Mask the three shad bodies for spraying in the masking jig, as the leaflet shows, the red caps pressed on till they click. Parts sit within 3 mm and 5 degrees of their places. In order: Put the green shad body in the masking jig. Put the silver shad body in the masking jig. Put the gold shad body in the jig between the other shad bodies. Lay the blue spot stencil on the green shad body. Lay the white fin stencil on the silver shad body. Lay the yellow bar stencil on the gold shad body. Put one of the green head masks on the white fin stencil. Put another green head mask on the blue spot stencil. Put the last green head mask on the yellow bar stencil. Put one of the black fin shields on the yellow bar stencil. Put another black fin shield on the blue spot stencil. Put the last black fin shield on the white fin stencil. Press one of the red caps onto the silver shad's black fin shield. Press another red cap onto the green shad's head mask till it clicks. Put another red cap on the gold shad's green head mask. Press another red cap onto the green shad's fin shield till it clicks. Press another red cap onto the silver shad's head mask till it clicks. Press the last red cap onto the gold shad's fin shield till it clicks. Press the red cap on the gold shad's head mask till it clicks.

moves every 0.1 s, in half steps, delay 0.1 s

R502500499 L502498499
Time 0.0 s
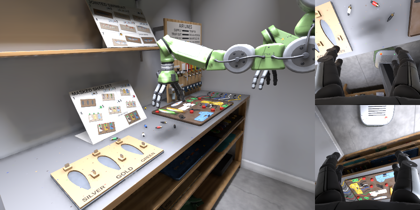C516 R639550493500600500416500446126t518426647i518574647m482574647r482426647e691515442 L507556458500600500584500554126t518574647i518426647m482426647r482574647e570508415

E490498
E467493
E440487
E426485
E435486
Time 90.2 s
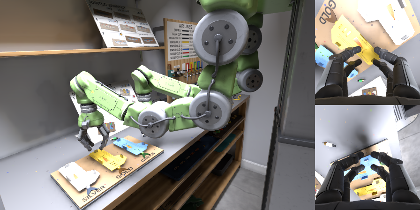C516 R480585440501600500546500411015t518484646i518516647m482515646r482485647e553546449 L429585415501600500400501491029t518522646i518478647m482478647r482522647e496548386

B501493496
B501493496
B500493495
B500493494
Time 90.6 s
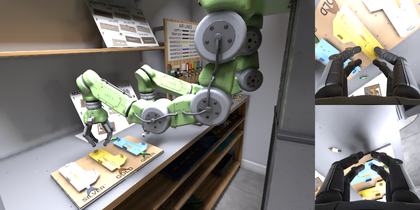C516 R483585445500600499545499411015t518484646i518516647m482515646r482485647e555546451 L431585421500600500400500492029t518522646i518478647m482478647r482522647e497548389

B500492494
B501491494
B501490493
B501490492
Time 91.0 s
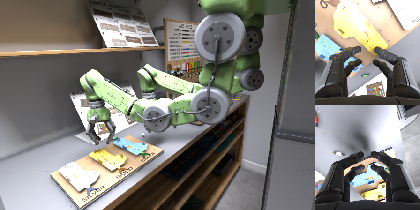C516 R485585449501600500543500410015t518484646i518516647m482515646r482485647e558546455 L433585426501600500400501494029t518522646i518478647m482478647r482522647e498548393

B501489492
B501489492
B500489492
B500489491
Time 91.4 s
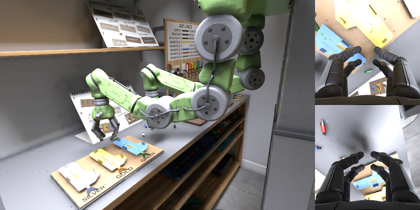C516 R488585456501600500541499409015t518484646i518516647m482515646r482485647e561546459 L436585434501600500400501496029t518522646i518478647m482478647r482522647e500548399

B501488491
R503498501 B501489492
B501489492
B501489492
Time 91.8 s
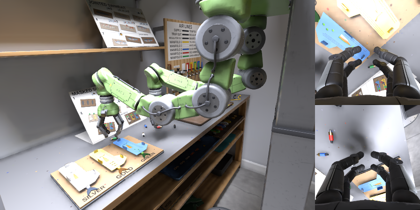C516 R491585462501600500539499408015t518484646i518516647m482515646r482485647e564546464 L439585441501600500400501498029t518522646i518478647m482478647r482522647e502548405

B501489492
B500490492
B500490493
B501491493
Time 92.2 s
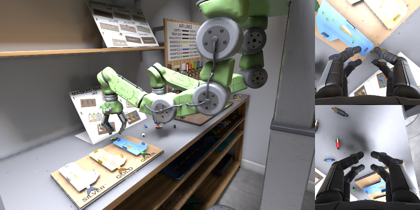C516 R495585468501600500536499407015t518484646i518516647m482515646r482485647e568545468 L442585448501600500400501501029t518522646i518478647m482478647r482522647e504548411

B501491494
B501492494
B500493495
B500494495
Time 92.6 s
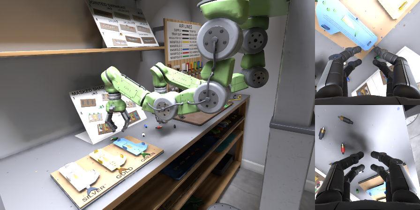C516 R498585473501600500535499406015t518484646i518516647m482515646r482485647e571545472 L444585454501600500400501502029t518522646i518478647m482478647r482522647e506548416

B500494495
B501495496
B500496497
B500497498
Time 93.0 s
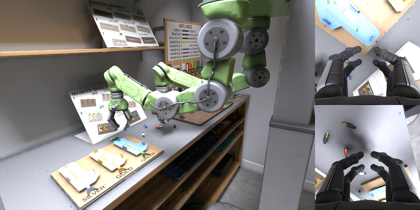C516 R500585476500600500534499406015t518484646i518516647m482515646r482485647e573545474 L446585458500600500400500504029t518522646i518478647m482478647r482522647e507548419

hold
hold
hold
hold
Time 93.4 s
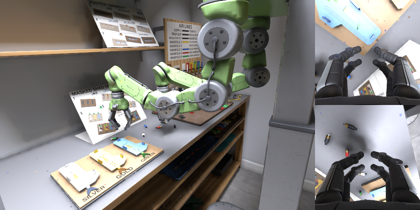C516 R500585476501600500533499406015t518484646i518516647m482515646r482485647e573545475 L446585459500600500400501504029t518522646i518478647m482478647r482522647e508548420

hold
hold
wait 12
R524500524500504500500t500496500i500504500m500505500r500495500e521496507 L525498526500496500500e498502501
R542502551500508500500t500493500i500507500m500507500r500493500 L552498554500490500500
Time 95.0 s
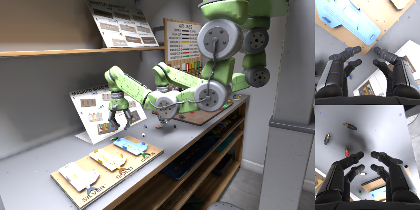C516 R500585476501600500533499406015t518484646i518516647m482515646r482485647e573545475 L446585458501600500400501504029t518522646i518478647m482478647r482522647e508548420

R546502579500510500500 L573498575500486500500
R535504597500512500500m500504500 L581498584500484500500
R529504606500512500500 L580498587500484500500
R528504608500512500500 L580500587500484500500
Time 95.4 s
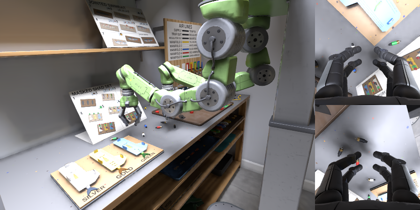C516 R508585491500600499527499404028t518478646i518522647m482522647r482478647e580546478 L459585472500600500400500495029t518522646i518478647m482478647r482522647e513547424

R532504604502510499500 L579498586500484500500
R540504601502510499500 L579498586502484499500
R546502599503510500500 L582498586502484499500
R552502596503510500500 L582498586502484499500
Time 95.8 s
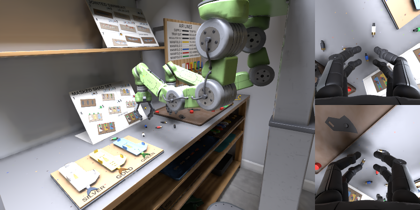C516 R514587513500600499519498402029t518478646i518523647m482522647r482478647e582545484 L475585490500600499401500483029t518522646i518478647m482478647r482522647e519545432

R557502593502510499500 L582496586502484499500
R561502589502508499500 L580498584503484500500
R567502587502508499500 L580500584503484500500
R572502581502508499500 L579498586502482499500
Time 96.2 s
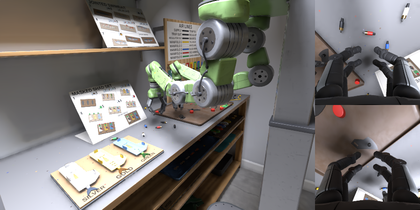C516 R525587533500600499513499401029t518478646i518523647m482522647r482478647e585545489 L492585509500600499404500472029t518522646i518478647m482478647r482522647e524541441

R577502577502508499500 L578496584502484499500
R579500573503508500500 L576498582503484500500
R584500569502508499500 L568498571503486500500
R587500564502508499500 L555496558503488500500
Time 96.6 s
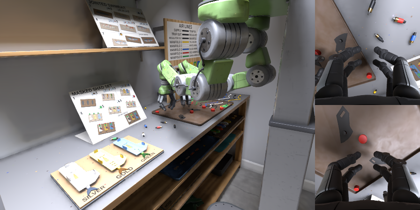C516 R541588550500600499507499400029t518478646i518523647m482522647r482478647e590545493 L508585527501600499408500461029t518522646i518478647m482478647r482522647e529535454

R591502559502508499500 L532496531
R593502552502508499500 L512498509
R597502544502508499500e526480508 Le498480501
R601500538502510499500
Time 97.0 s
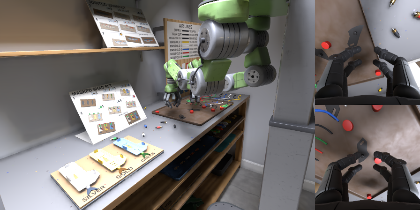C516 R560589563500600499501499400029t518478646i518523647m482522647r482478647e594545497 L516585535500600500410500456029t518522646i518478647m482478647r482522647e532531460

R603500534502510499500 L499498496500500500500
R604502530502510499500
R607504524500510497500
R607504518500510497500e525512509 Le498488501
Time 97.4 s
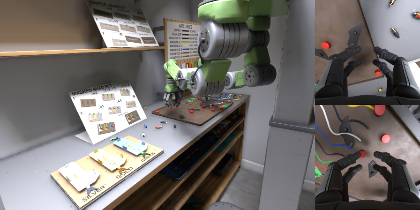C516 R581589571499600499494499400029t518478646i518523647m482522647r482478647e600542498 L516585535500600500410500456029t518522646i518478647m482478647r482522647e532530460

R607502511502512499500
R607502508502512499500
R602506520500512497500
R591512536500512497500e524494537
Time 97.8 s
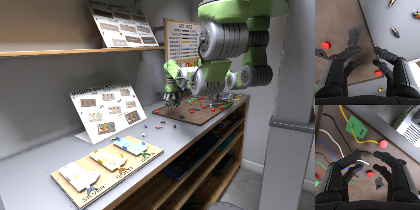C516 R604590574499600499486499401029t518478646i518523647m482522647r482478647e606544499 L516585535500600500410500456029t518522646i518478647m482478647r482522647e532529459

R565526538500510500500e519500538
R540534529e512506529
R518526514502502499500
hold
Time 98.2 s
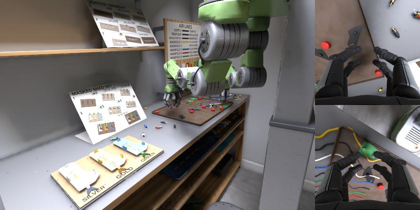C516 R618596581499600498480498402029t518478646i518523647m482522647r482478647e610543506 L516585535500600500410500456029t518522646i518478647m482478647r482522647e532529460

hold
hold
hold
hold
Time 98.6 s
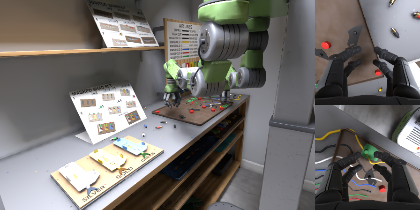C516 R619597582500600499480499402029t518478646i518523647m482522647r482478647e610544506 L516585535500600500410500456029t518522646i518478647m482478647r482522647e532529459

L500500497
L499500496
R499498496
hold
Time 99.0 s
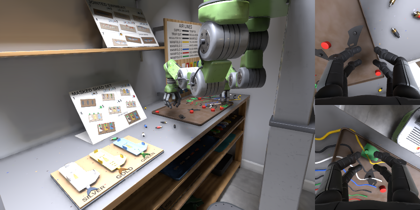C516 R619597582500600499480499402029t518478646i518523647m482522647r482478647e610544506 L516585535500600500410500456029t518522646i518478647m482478647r482522647e532529459

hold
hold
R466494499500476500500 L497498500500466500500
R430490498500448500500 L494498502500430500500
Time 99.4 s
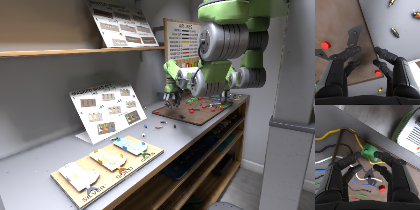C516 R619597582500600499480499402029t518478646i518523647m482522647r482478647e610544506 L515585535500600500410500456029t518522646i518478647m482478647r482522647e532529459

R400484499500428500500 L491498502500414500500
R389482497500418500500 L493498501500414500500
R385482498500414500500 L494498502500414500500
R385484498501414502500 L497498502503420500500
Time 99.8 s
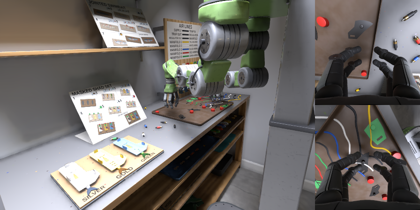C516 R600594582501600499525499403029t518478646i518523647m482522647r482478647e604542506 L514585536500600499446500416029t518522646i518478647m482478647r482522647e531526460

R385482498501414502500 L497498500501448502500
R385482498500414503500 L500498497500480500500
R385482498500414503500 L500498497
R385482498501414502500
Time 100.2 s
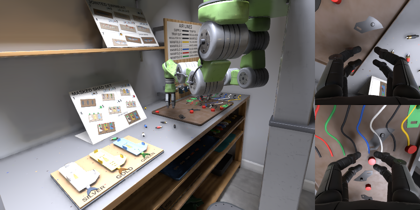C516 R576591582501600500577499437029t518478646i518523647m482522647r482478647e597538508 L513585536500600500482500402029t518522646i518478647m482478647r482522647e531523461

R385482498501414502500
R385482498501414502500
R385482498500416503500
R388482499501418502500
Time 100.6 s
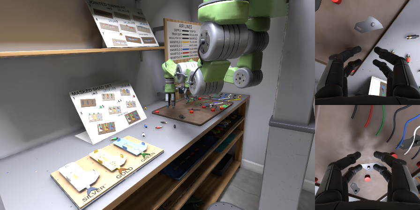C516 R552588582501600500600499494029t518478646i518523647m482522647r482478647e586533513 L513585536500600500482500402029t518522646i518478647m482478647r482522647e531523461

R400482499501426502500e445480527 Le500496503
R422486497501440502500
R455492497500466503500
hold
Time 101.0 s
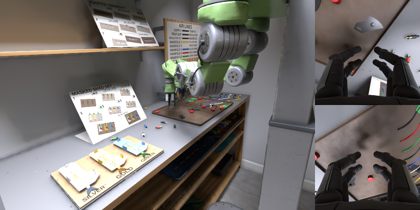C516 R531585582501600500589499545029t518478646i518523647m482522647r482478647e575528518 L513585536500600500482500402029t518522646i518478647m482478647r482522647e531523461

R500498497501498502500
hold
hold
hold
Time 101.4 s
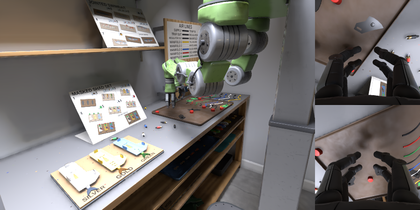C516 R529585582500600500586499550029t518478646i518523647m482522647r482478647e574527519 L513585536500600500482500402029t518522646i518478647m482478647r482522647e531523461

hold
hold
L501498494
hold
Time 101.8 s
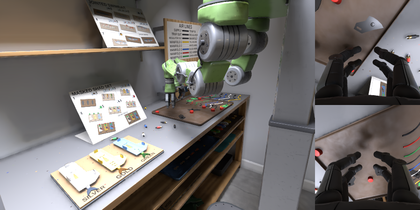C516 R529585582500600500587499550029t518478646i518523647m482522647r482478647e574527519 L513585536501600500482500402029t518522646i518478647m482478647r482522647e531523461

hold
L500498497
hold
B499497497
B497490487
B494479472
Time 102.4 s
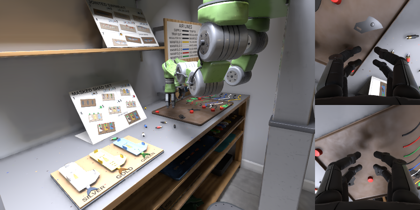C516 R530585583501600501587499550029t518478646i518523647m482522647r482478647e575527519 L513585536501600500482500402029t518522646i518478647m482478647r482522647e531523461

R508498501 B491467457
B488457445
B485451437
B483447431
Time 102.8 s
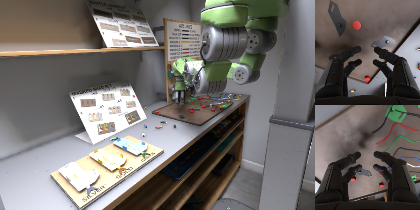C516 R558585595501600501592499540029t518478646i518523647m482522647r482478647e596527528 L536585551501600500471501404029t518522646i518478647m482478647r482522647e546523475

B483445428
B483446429
B484450434
B487457442
